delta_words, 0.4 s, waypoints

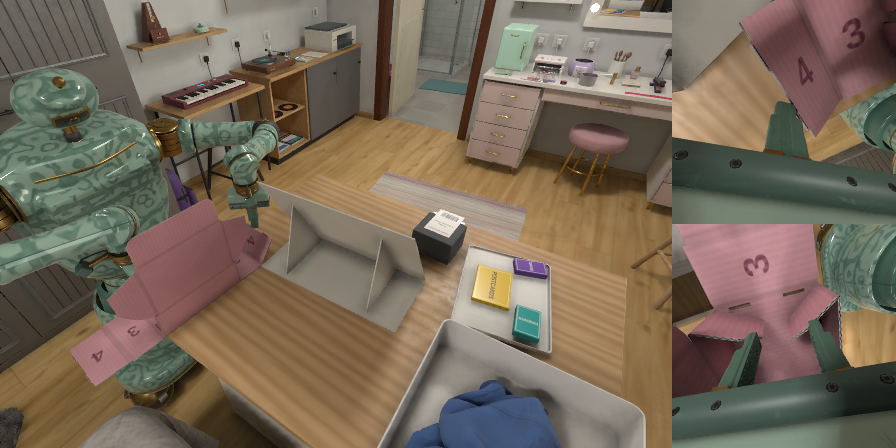R -469 646 566, -7 100 5, -77 -8 63, 54. L -258 658 834, 0 100 2, -99 0 -11, 0. Base. Camera 727, -1 62 78, 100 2 0

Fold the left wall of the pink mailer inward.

R down 1 near 1 tipaway 0 open 1 L left 3 down 5 near 4 tipaway 0 B500500499
